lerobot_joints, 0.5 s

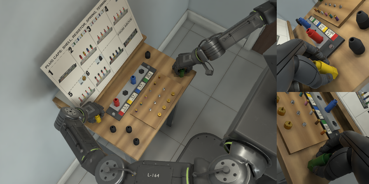R joints 33 63 -76 123 19 -45 49, 385 -175 35, 0 -1 -100, 87 50 -1, 15, tips 13 24 104, 20 52 106, 5 53 106, -8 33 53, -18 33 48. L joints 62 31 -83 49 117 -66 -94, 559 185 34, 0 -1 -100, 12 99 -1, 16, tips 13 -25 104, 20 -53 105, 6 -54 106, -8 -34 53, -18 -33 48. Torso joints 791. Base. Camera 187 399 1189, 24 -32 -92, -83 -56 -2
{"right_j1.pos": 32.8, "right_j2.pos": 62.6, "right_j3.pos": -76.3, "right_j4.pos": 123.3, "right_j5.pos": 18.7, "right_j6.pos": -45.4, "right_j7.pos": 49.1, "right_grip.pos": 19, "right_thumb_x.pos": 12.6, "right_thumb_y.pos": 24.4, "right_thumb_z.pos": 104.5, "right_index_x.pos": 20.0, "right_index_y.pos": 52.3, "right_index_z.pos": 105.6, "right_middle_x.pos": 5.3, "right_middle_y.pos": 52.6, "right_middle_z.pos": 105.8, "right_ring_x.pos": -7.9, "right_ring_y.pos": 33.4, "right_ring_z.pos": 52.6, "right_little_x.pos": -17.5, "right_little_y.pos": 33.0, "right_little_z.pos": 47.6, "left_j1.pos": 61.9, "left_j2.pos": 30.6, "left_j3.pos": -82.6, "left_j4.pos": 48.6, "left_j5.pos": 116.7, "left_j6.pos": -66.2, "left_j7.pos": -94.1, "left_grip.pos": 20, "left_thumb_x.pos": 12.9, "left_thumb_y.pos": -25.4, "left_thumb_z.pos": 104.3, "left_index_x.pos": 20.2, "left_index_y.pos": -53.4, "left_index_z.pos": 105.4, "left_middle_x.pos": 5.6, "left_middle_y.pos": -54.2, "left_middle_z.pos": 105.6, "left_ring_x.pos": -7.8, "left_ring_y.pos": -34.0, "left_ring_z.pos": 53.1, "left_little_x.pos": -17.6, "left_little_y.pos": -32.6, "left_little_z.pos": 48.3, "t1.pos": 791.5, "forward.pos": 0.0, "left.pos": 0.0, "turn_left.pos": 0.0}

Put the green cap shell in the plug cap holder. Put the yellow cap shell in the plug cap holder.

{"right_j1.pos": 39.0, "right_j2.pos": 63.7, "right_j3.pos": -74.4, "right_j4.pos": 128.3, "right_j5.pos": 28.0, "right_j6.pos": -50.9, "right_j7.pos": 45.1, "right_grip.pos": 1, "right_thumb_x.pos": 13.4, "right_thumb_y.pos": 32.1, "right_thumb_z.pos": 102.1, "right_index_x.pos": 19.0, "right_index_y.pos": 46.7, "right_index_z.pos": 104.3, "right_middle_x.pos": 5.0, "right_middle_y.pos": 47.7, "right_middle_z.pos": 104.1, "right_ring_x.pos": -7.9, "right_ring_y.pos": 33.8, "right_ring_z.pos": 49.4, "right_little_x.pos": -17.7, "right_little_y.pos": 33.6, "right_little_z.pos": 44.9, "left_j1.pos": 69.2, "left_j2.pos": 39.0, "left_j3.pos": -83.2, "left_j4.pos": 67.1, "left_j5.pos": 114.8, "left_j6.pos": -65.7, "left_j7.pos": -77.7, "left_grip.pos": 1, "left_thumb_x.pos": 13.3, "left_thumb_y.pos": -32.5, "left_thumb_z.pos": 102.5, "left_index_x.pos": 19.0, "left_index_y.pos": -49.2, "left_index_z.pos": 104.3, "left_middle_x.pos": 4.6, "left_middle_y.pos": -50.0, "left_middle_z.pos": 103.4, "left_ring_x.pos": -8.4, "left_ring_y.pos": -33.8, "left_ring_z.pos": 49.7, "left_little_x.pos": -17.2, "left_little_y.pos": -32.6, "left_little_z.pos": 44.8, "t1.pos": 791.8, "forward.pos": 0.1, "left.pos": 0.0, "turn_left.pos": 0.0}
